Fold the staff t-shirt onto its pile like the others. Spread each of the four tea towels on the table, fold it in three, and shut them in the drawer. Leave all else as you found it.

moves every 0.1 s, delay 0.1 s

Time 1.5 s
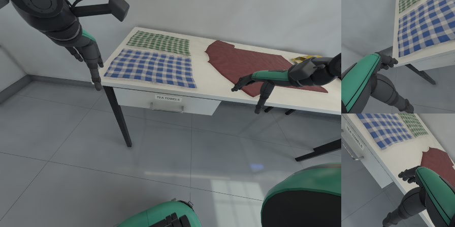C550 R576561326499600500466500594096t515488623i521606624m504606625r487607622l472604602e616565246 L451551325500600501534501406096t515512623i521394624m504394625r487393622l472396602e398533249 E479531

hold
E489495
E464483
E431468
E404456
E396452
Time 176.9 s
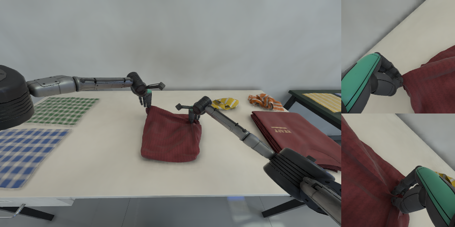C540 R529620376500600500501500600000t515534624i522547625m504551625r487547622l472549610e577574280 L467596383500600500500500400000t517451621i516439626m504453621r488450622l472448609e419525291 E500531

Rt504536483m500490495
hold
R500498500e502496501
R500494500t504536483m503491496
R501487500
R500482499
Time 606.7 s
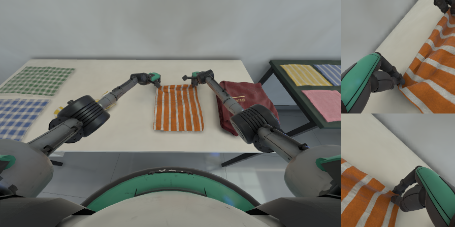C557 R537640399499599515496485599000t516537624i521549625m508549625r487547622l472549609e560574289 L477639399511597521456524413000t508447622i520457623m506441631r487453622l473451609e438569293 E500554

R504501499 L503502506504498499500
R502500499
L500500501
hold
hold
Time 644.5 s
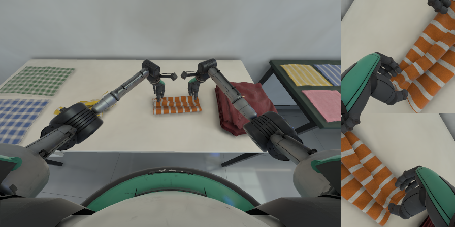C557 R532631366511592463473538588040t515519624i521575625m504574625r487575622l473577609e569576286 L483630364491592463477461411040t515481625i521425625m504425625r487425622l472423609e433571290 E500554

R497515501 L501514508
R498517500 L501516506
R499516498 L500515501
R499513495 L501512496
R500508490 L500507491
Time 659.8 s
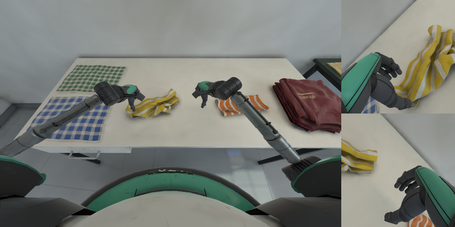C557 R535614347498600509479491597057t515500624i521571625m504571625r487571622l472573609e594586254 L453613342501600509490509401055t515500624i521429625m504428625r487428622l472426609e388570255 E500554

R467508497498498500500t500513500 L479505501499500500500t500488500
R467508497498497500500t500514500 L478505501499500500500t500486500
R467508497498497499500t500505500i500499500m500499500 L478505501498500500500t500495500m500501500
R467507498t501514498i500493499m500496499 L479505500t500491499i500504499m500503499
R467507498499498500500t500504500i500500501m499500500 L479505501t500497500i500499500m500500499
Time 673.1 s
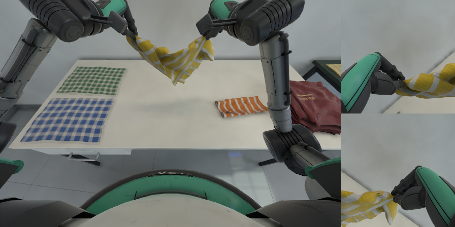C554 R529542357491581558488442580000t511540624i522548625m502552626r487547622l472549609e583579276 L467541357517582555476558422000t515459625i522449626m505449625r487453621l473451610e390559271 E500552

E500456
hold
hold
hold
hold
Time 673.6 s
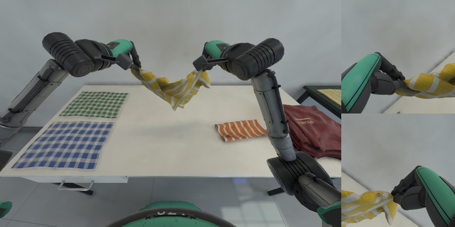C546 R529545355491581558487442580000t511540624i522548625m502552626r487547622l472549609e583582274 L466544355517582555476558422000t515459625i522449626m505449625r487453621l473451610e390562269 E500543

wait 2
R500502497499500500500 L500502497
R500506494498500500500 L500506494498500501500
R500512488496500499500 L500513489496500501500
R500518483494500499500 L500519485494500502500
R500524480493500499500 L500524481493500502500
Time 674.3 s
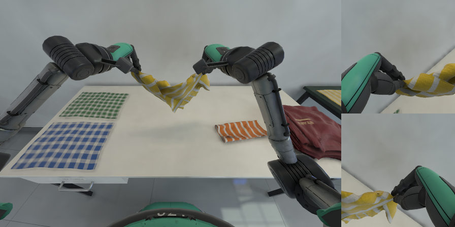C546 R529548352491583555487444582000t511540624i522548625m502552626r487547622l472549609e584583272 L466546352516583553476556421000t515459625i522449626m505449625r487453621l473451610e389562267 E500543

R500528479492500499500 L500527480492500503500
R500530480491500499500 L500529480492500503500e492499488
R500531482491500498500 L500530481491500503500
R500531484491500498500 L500531483491500502500
R500532486491500499500 L500532485491500502500
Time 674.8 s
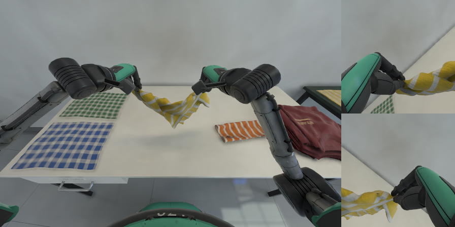C545 R529564341494591542486457589000t511540624i522548625m502552626r487547622l472549609e587589262 L466563341512591540473542413000t515458625i522449626m505449625r487453621l473451610e385563261 E500543

R501532489491501499500e506505486 L499532487492500503500
R501533492492502499500 L498532487493500503500
R501533493493502499500 L497534487493500502500
R501535494493502499500 L495535488493500502500
R502535495493502499500 L494535490493500502500
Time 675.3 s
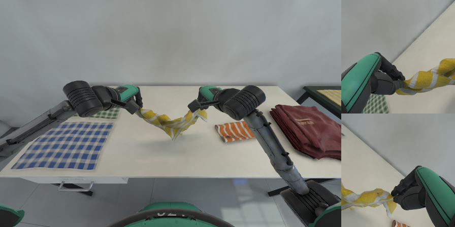C546 R529581335496596529487471595000t511540624i522548625m502552626r487547622l472549609e589592254 L465580334509596528472529409000t515458625i522449626m505449625r487453621l473451610e383565255 E500543

R502535496493502499500 L493535492493500502500
R502533499494502499500 L493533496495499502500
R503532503495503499500 L492532501496498502500
R503531509497504500500 L491532506497497501500
R503530516498504500500 L490531511497496500500
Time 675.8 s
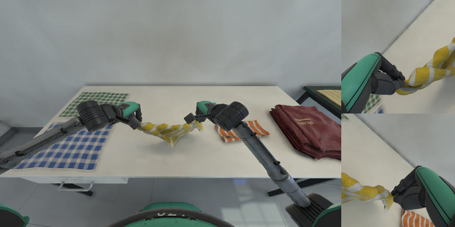C546 R530597334498598520491480598000t510540624i522548625m502552626r487547622l472549609e589593249 L462596332505598519472520406000t515458625i522449626m505449625r487453621l473451610e382566251 E500543

R503530522498504500500 L490530515498496500500
R504529526498504500500 L490529517498496501500e505507503
R504528528498504500500 L490529519499496501500
R504527528499503500500 L490528520499496501500
R503527527499502500500 L491527518498496501500
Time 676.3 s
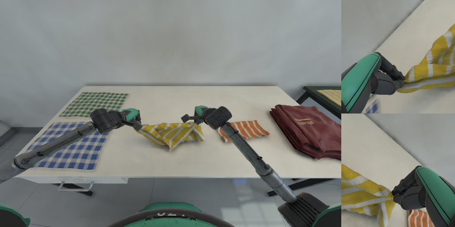C546 R532614347500599515498485599000t511540624i522548625m502552626r487547622l472549609e584595252 L456613340503599515479516404000t515458625i522449626m505449625r487453621l473451610e386571252 E500543

R502526526499502500500 L492526517498496500500
R502525526499501500500 L492526518499496500500
R503525526499500500500 L492526519499497501500
R503525527499500500500 L493525519499497501500
R503523528499500500500 L494523519499496501500
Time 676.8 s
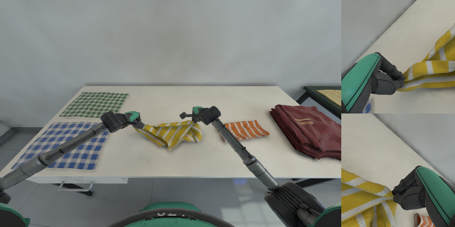C546 R533628360500599512500488599000t510540624i522548625m502552626r487547622l472549609e578595259 L452626349502599512485512402000t515458625i522449626m505449625r487453621l473451610e392577255 E500543

R503520526499500500500 L494521518499496501500
R503517523499500499500 L494518516499497500500
R503512517 L495513511499498500500
R503507511 L496507507
R503502505500500500500 L497502504500499501500
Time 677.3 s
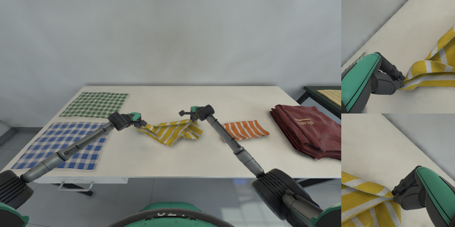C546 R533637370500600510499490600000t510540624i522548625m502552626r487547622l472549609e573593266 L451636357502600510489510401000t515458625i522449626m505449625r487453621l473451610e397580259 E500543

hold
hold
hold
E500508
E500526
E500544
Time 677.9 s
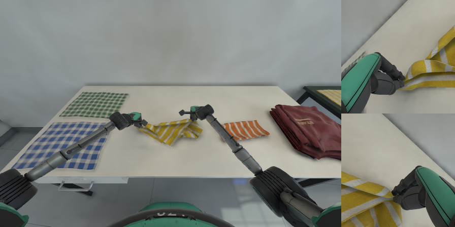C546 R533638371499600509499491600000t510540624i522548625m502552626r487547622l472549609e572593266 L450636358501599510490510401000t515458625i522449626m505449625r487453621l473451610e398580260 E500544

E500549
hold
hold
hold
hold
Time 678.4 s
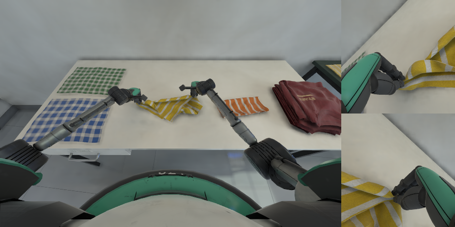C557 R533634374499600510499490600000t510540624i522548625m502552626r487547622l472549609e572589269 L451632361501599510490510401000t515458625i522449626m505449625r487453621l473451610e398577262 E500554

hold
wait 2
R502500500t509535483i497482491m503489495l500501500 L498500499
Rt507520491i499496498m502498497r500508501l499507501
R502501500t505496499i499511501m501511500r500516501l499518501 L499500498
R501501500t504482500i500521500m500518499r500521500l499520500 L499500498
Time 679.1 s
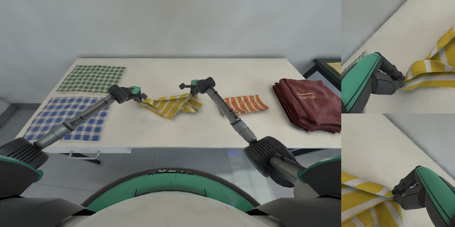C557 R533634374499600509499491600000t512541623i522553626m504556625r487555623l471556610e572589269 L451633360501599510490510401000t515458625i522449626m505449625r487453621l473451610e398577262 E500554

R501501499t503479501i499519500m501517500l501517499 L500500498
R499501499i499514499r501510499 L501500499
R499501499t500495500i499505500m500503500l501505499 L502500499
R499501499i500501500 L502501499
R499501499r500501500
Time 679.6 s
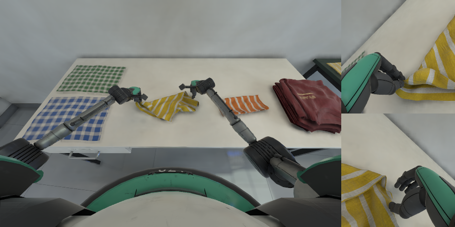C557 R533635374500600510499490600035t515522624i521572626m504572625r488571622l472574609e572589269 L451633360501600510490510401000t515458625i522449626m505449625r487453621l473451610e398577262 E500554

R499502499 L501500499
R499502499 L501500498
R499502499 L502501498
hold
hold
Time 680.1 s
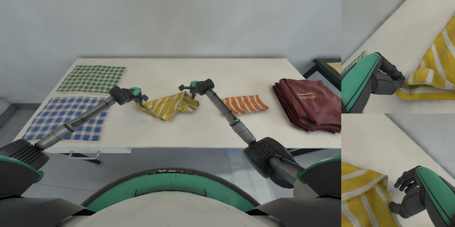C557 R532636374500600510499490600034t515522624i521571626m504571625r488572622l472574609e572589269 L452634359501599510490510401000t515458625i522449626m505449625r487453621l473451610e398577262 E500554

hold
R500494500
R500488499e505497502
R500480499
R499475497
R496477492499496500500
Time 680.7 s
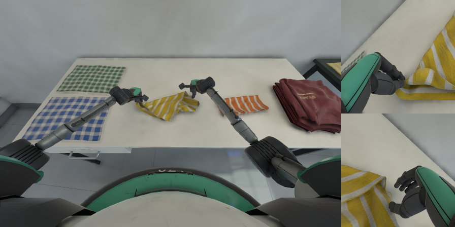C557 R532631373500600510499490600034t515522624i521571626m504571625r488572622l472574609e574588269 L452634359501600510490510401000t515458625i522449626m505449625r487453621l473451610e398577262 E500554

R491484484498491500500
R483490475497489499500
R476492467497488499500
R470494461497488500500
R468495459497489500500
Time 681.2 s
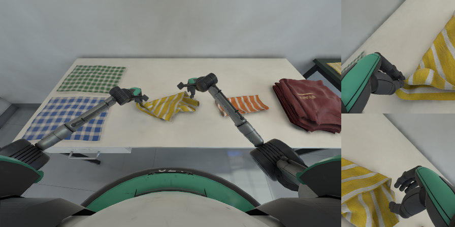C557 R525624362499600506484494598034t515522624i521571626m504571625r488572622l472574609e577590265 L452634359501600510490510401000t515458625i522449626m505449625r487453621l473451610e398577262 E500554

R469498461497489500500
R472500465497488499500
R473507468498488500500
R474512472499488500500
R477517475499489500500
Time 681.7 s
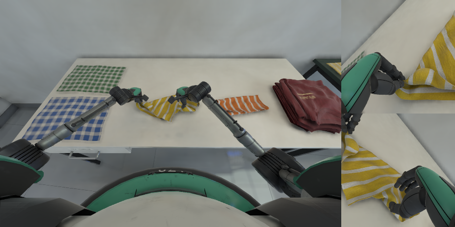C557 R510624343499600503464497593034t515522624i521571626m504571625r488572622l472574609e577593259 L452634359501600510490510401000t515458625i522449626m505449625r487453621l473451610e398577262 E500554

R480517479499490500500
R486514485499493500500
R491509491500496500500
R496504496500498500500
hold
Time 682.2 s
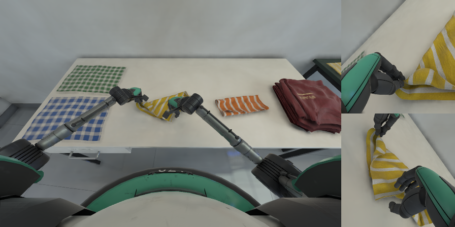C557 R502631335499600502452498588034t515522624i521571626m504571625r488572622l472574609e577594256 L452634359501600510490510401000t515458625i522449626m505449625r487453621l473451610e398577262 E500554

hold
hold
R499502501500502500500
R497506502500503500500
R493510502500505500500
R491512503500507500500
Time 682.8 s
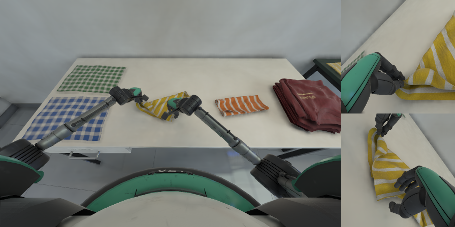C557 R501633336499600502454498589034t515522624i521571626m504571625r488572622l472574609e574595256 L452634359501600510490510401000t515458625i522449626m505449625r487453621l473451610e398577262 E500554

R490514504500509500500
R490514504500508500500
R492511503500506500500
R495508502500505500500
R497504501
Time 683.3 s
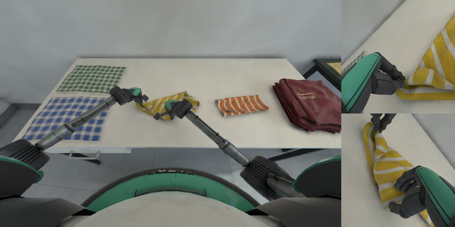C557 R497639337499600501465499594034t515522624i521571626m504571625r488572622l472574609e568596256 L452634359501600510490510401000t515458625i522449626m505449625r487453621l473451610e398577262 E500554

hold
hold
hold
R501505500
R501510500
R500509500e503500501
